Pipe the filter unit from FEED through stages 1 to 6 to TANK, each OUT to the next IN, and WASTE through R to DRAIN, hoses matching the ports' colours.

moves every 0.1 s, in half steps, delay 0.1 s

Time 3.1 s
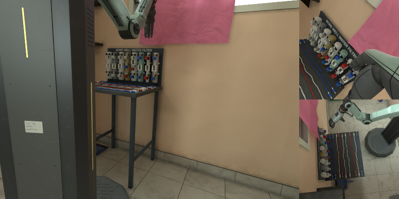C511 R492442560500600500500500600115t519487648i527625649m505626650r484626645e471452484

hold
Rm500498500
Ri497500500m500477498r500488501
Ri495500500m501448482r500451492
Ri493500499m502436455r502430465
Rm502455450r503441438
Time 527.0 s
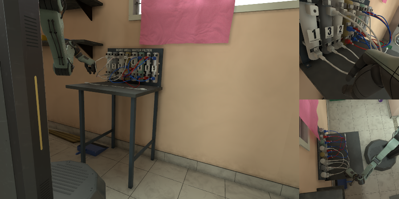C511 R372519603502592540600496504002t520541649i521571650m508553589r487548580e364513503

R491442436497464483500
R513416435504474484500
R535410436505480485500
R553416440504484486500
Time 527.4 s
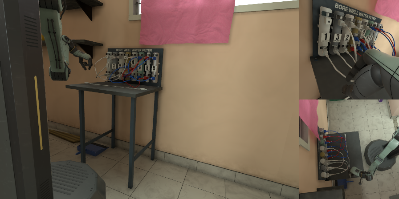C511 R371505589503592540594484530002t520541649i521571650m508553589r487548580e365518495

R580438454497484490500
R605460470491484492500
R620478484487484494500
R621490490487484494500
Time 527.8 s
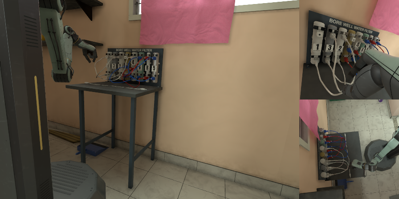C511 R390493580505593537588479543002t520541649i521571650m508553589r487548580e375519496

R621496486489484493500
R619498478489484493500
R616496470490484494500
R616496465492484493500
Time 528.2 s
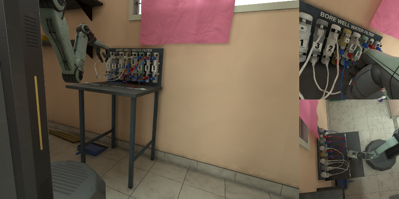C511 R416492575504596529581480556002t520541649i521571650m508553589r487548580e390519496

R615498459491484492500
R610498455491484492500
R607498450493484492500
R606498444495484491500
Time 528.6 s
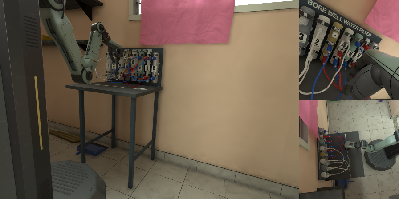C511 R441492566506597523571480567002t520541649i521571650m508553589r487548580e406519492

R599500436494482490500
R595500429493482488500
R590502423493484488500
R589506421493484488500
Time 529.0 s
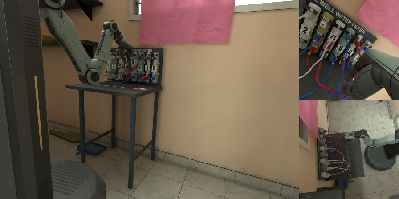C511 R463492551511598519560478577002t520541649i521571650m508553589r487548580e419519483

R590518427491482489500
R591532438491482492500
R591554457488484495500
R585574479486486499500
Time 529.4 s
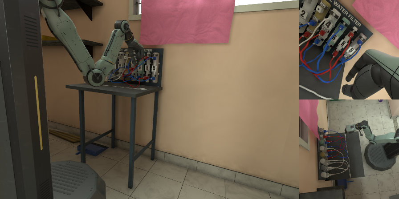C511 R483497536515598515547480586002t520541649i521571650m508553589r487548580e427520472

R573592499483488503500
R561602513482490506500
R556606521481490507500
R552598523483492507500
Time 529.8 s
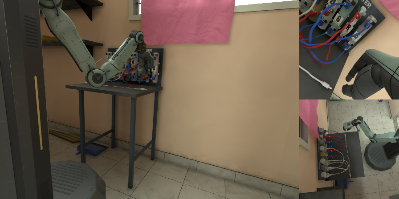C511 R498518535511599503539493592002t520541649i521571650m508553589r487548580e429519471

R531560514490496503500
R510520506497498499500
hold
hold
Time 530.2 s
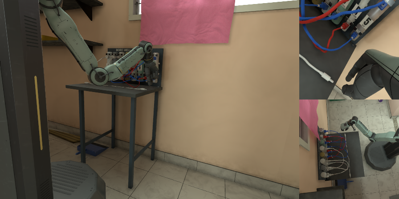C511 R504529537508600497535500594002t520541649i521571650m508553589r487548580e431518472

hold
hold
R499500503
hold
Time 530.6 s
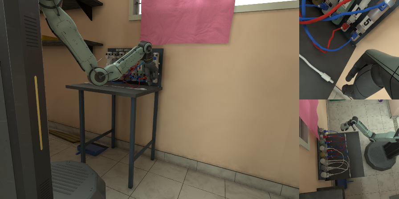C511 R504529537508600497536500593002t520541649i521571650m508553589r487548580e431518472

hold
hold
R479508508t500503500i500498500
R458516515t500508498i501493498m500500499r500500499
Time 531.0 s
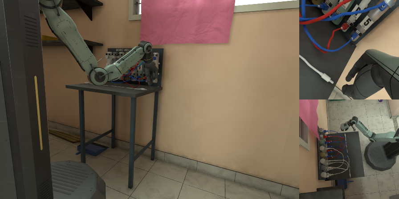C511 R502529538508600497536500593002t520541649i521571650m508553589r487548580e430518472

R451518519t500501500i500500501m500499500r500501500
R453518518t500503499i500497499r500500499
R453518518t501514495i502486495m500500498r500500498
R454520517t500501500i500497499m500501500r500499500
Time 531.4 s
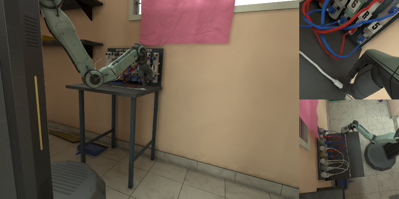C511 R492533542508600497536500593000t520548647i522564648m508552589r487548579e422522471

R464526514t501509497i502490497m500500498r500500499
R479530508t501503499i501496499m500500496r500500496
R498522501t500495502i499505502m500500501r500500501
R513508495m500500503
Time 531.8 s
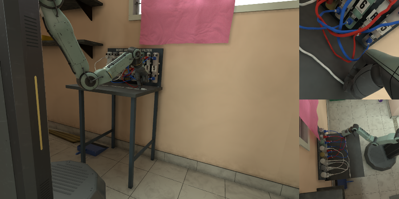C511 R487538544508600497536500593000t520549647i523563648m508552586r487548576e417524470

R519506493t499494502i498508502
R522506494499500498500t498496501
R525502490493500483500
R530504487486500464500
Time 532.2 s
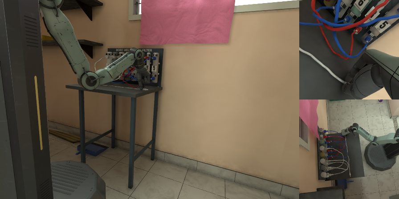C511 R491539542513599495536500593000t519542649i521569650m508552590r487548579e418524470

R530506487482500453500
R530508487480500449500
R526508489481500455500t500501500
R523508491485500462500
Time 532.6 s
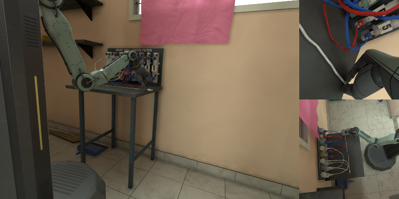C511 R499539539545588483536500593000t519542649i522569650m508552590r487548579e410527468

R517508493489500474500
R509506495492500482500
R504500500i500499500
hold
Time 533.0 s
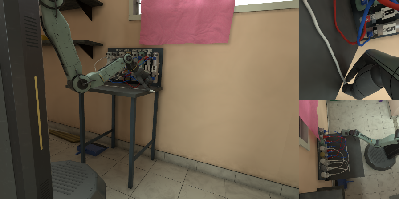C511 R502539538557579478535500593000t519543649i521570650m508552590r487548579e407528467

hold
hold
hold
hold
R501500497
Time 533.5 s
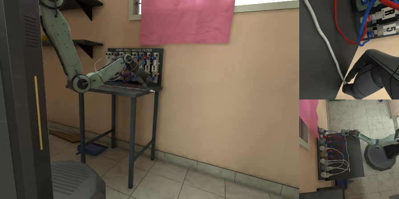C511 R502539538557579478535500593000t519543649i521570650m508552590r487548579e407528467

hold
hold
hold
Rt501498500i500502500
R502498499t500494500i499506500
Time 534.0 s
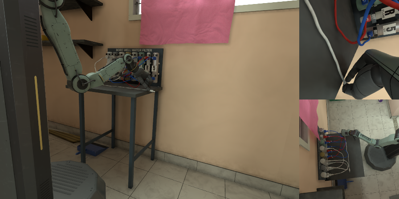C511 R502539538557579478535500593000t519542649i521570650m508552590r487548579e407528467

R513500495503502505500t500493500i499507500
R523504491504504511500
R518512494504502511500
R506514499504502507500
